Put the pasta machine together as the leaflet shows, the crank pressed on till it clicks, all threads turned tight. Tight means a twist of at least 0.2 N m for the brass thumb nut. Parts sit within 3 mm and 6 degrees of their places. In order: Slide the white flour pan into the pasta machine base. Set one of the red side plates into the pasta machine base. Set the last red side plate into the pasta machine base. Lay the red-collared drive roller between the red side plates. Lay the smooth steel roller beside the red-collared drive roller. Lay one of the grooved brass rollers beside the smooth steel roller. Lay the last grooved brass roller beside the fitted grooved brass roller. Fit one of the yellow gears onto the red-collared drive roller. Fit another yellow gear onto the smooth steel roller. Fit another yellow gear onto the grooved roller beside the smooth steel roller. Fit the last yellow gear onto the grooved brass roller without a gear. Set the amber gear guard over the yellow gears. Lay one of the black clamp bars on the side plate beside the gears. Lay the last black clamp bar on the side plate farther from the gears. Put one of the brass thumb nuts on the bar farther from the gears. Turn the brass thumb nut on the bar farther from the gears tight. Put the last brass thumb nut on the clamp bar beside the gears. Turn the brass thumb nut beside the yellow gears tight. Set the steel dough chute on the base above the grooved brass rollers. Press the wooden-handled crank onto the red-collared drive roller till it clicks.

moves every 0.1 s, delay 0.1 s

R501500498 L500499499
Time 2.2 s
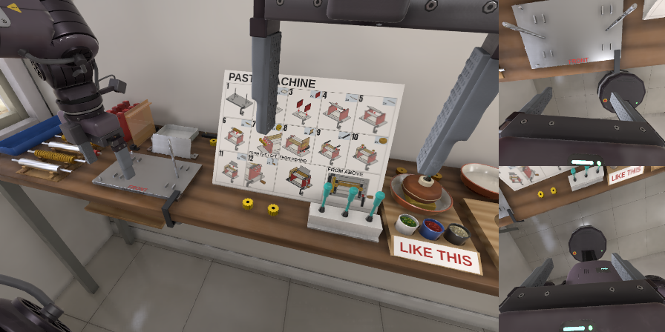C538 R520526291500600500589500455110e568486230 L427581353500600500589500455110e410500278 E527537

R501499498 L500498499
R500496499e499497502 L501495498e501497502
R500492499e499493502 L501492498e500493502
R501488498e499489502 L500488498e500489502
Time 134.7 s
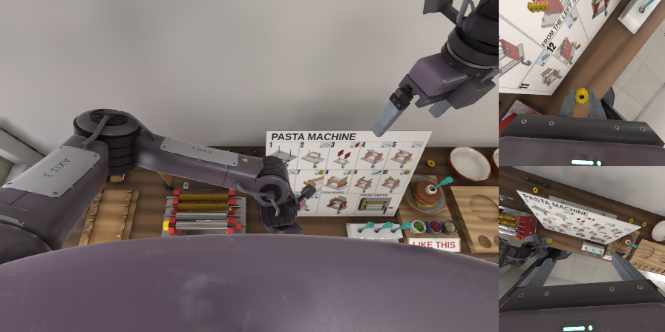C563 R571586316500600500594500535110e620510260 L525670289527596504556488418024e432583303 E500563

L469470499491492486500
L469471499492492486500
L469472500492492485500
L469475500491492485500
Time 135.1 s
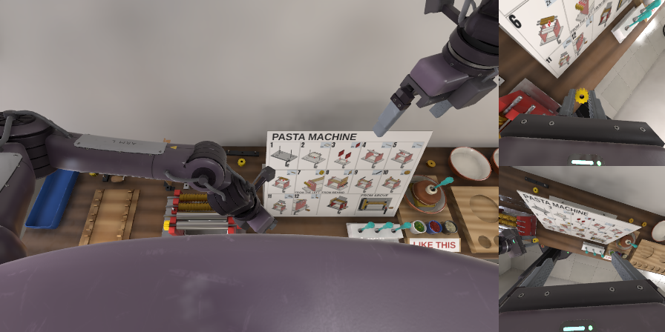C563 R572586316500600500594500535110e620511260 L512657290547588497560466428024e403577292 E500563

L468478500492492485500
L468482501492492485500
L468485501492492486500e464478458
L469488501492492486500
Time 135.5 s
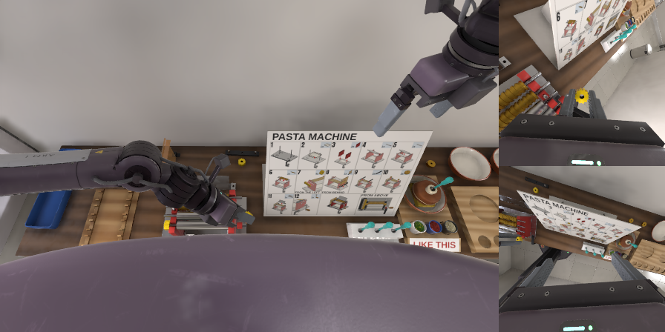C563 R572586316500600500594500535110e621511260 L498648290566575493558444441024e383569272 E500563

L469489501492492486500
L468492501491492486500
L468494501492492485500
L468496501492492485500
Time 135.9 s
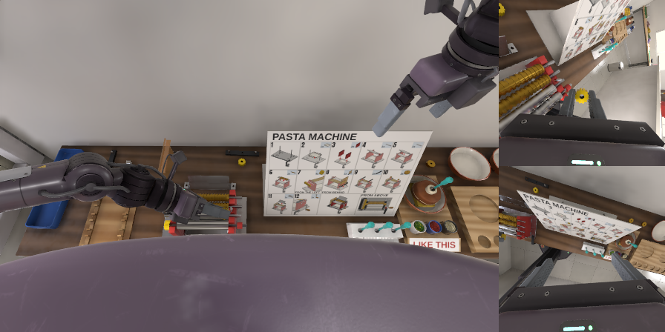C563 R572586316500600500594500535110e621511261 L484643291581558494551425457024e375561256 E500563

L468497502492492486500
L468497502492492486500
L468497502492492486500
L468497502491492486500
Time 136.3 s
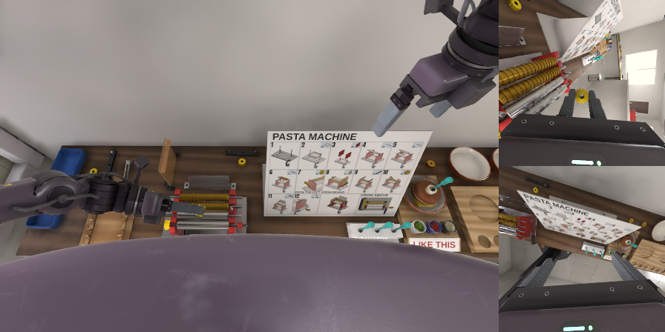C563 R572586316500600500594500535110e621511261 L470642292592539499537411472024e373558247 E500563

L468498502491492486500
L467503502492492486500
L467509502492492486500
L466514503492492485500
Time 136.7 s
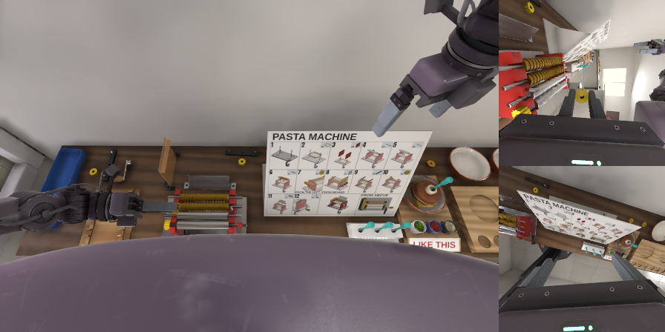C563 R572586316500600500594500535110e621511261 L455643294598518507519403488024e373559246 E500563

L465519503493492486500
L468526502494494490500
L472532500496496493500
L479538500498497496500
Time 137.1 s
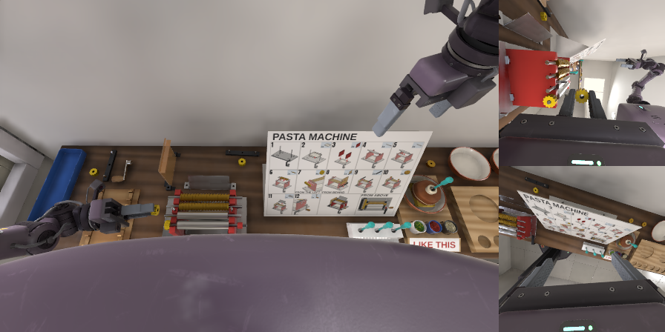C563 R572586316500600500594500535110e621511261 L441651295599503515503400498024e376570247 E500563

L488539500
L504524501
L517508501
L515500500
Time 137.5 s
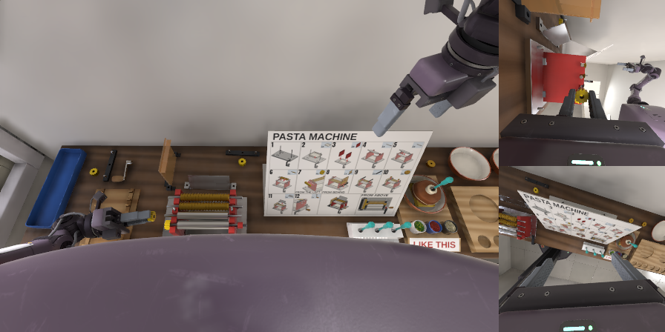C563 R572586316500600500594500535110e621510261 L437666295598499517499400500024e383587247 E500563

hold
hold
hold
hold
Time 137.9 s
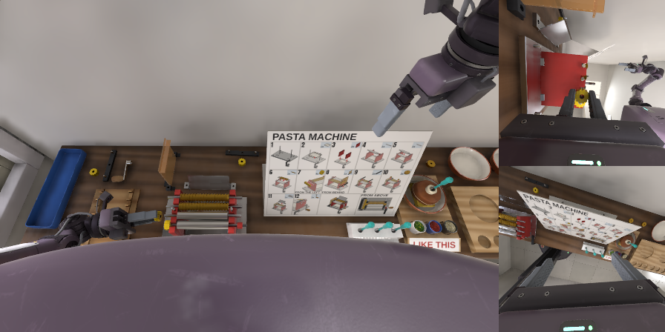C563 R572586316500600500594500535110e621510261 L439666295598500518500400500024e383587247 E500563

hold
L501499500
L502499500
hold
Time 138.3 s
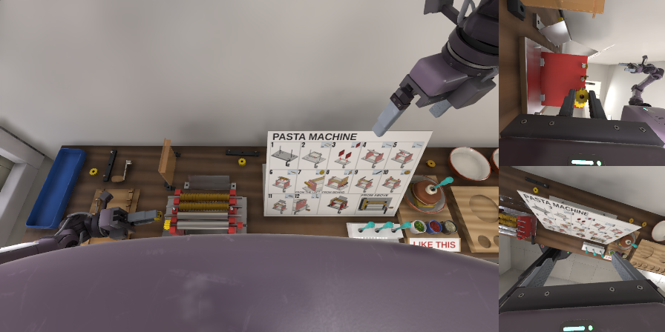C563 R572586316500600500594500535110e621510261 L440666295598500518500400500024e383587247 E500563

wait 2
L502500499
L504500500
L506500500
L506500500500499500500
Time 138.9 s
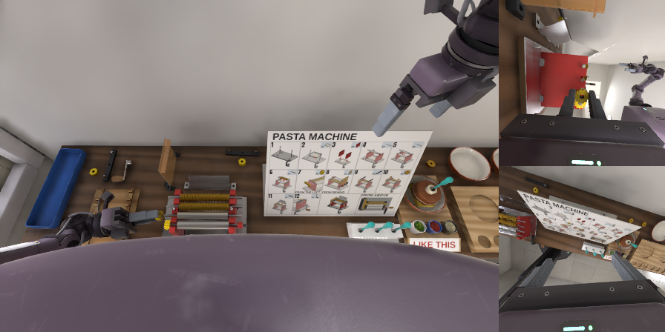C563 R572586316500600500594500535110e621510261 L441666296598500518500400500024e383587248 E500563

L506500500
L506499499
L506499499
L506499499
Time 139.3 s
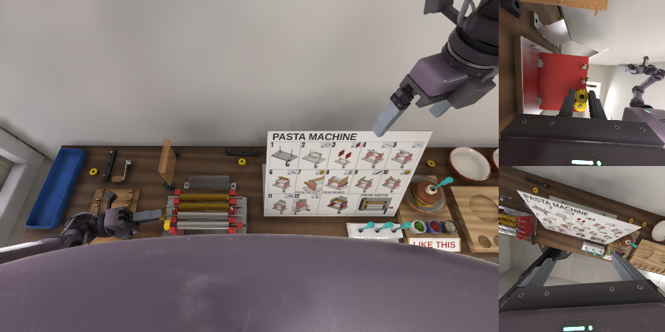C563 R572586316500600500594500535110e621510261 L443666296598500519500400500024e383587248 E500563

L506500499
L506500499
L506499499
L506499499e502502505
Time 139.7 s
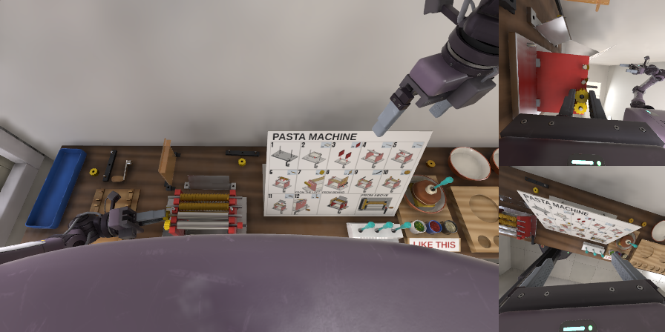C563 R572586316500600500594500535110e621510261 L446666296598500519500400500024e383587248 E500563

L506499499
L506499500
L504500499
L501499499
